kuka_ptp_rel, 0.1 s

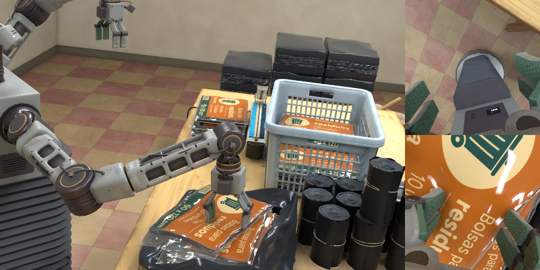R joints -45 82 73 75 74 -109 -61, 368 -814 932, 6 -7 -100, 57 -82 9, 86. L joints 138 12 -90 73 -46 111 -111, 428 -34 1224, 0 0 -100, 0 -100 0, 112. Torso joints 156. Camera -542 -1803 1713, 58 72 -38, 80 -60 8

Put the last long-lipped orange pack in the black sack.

R: GRIP(84.7)
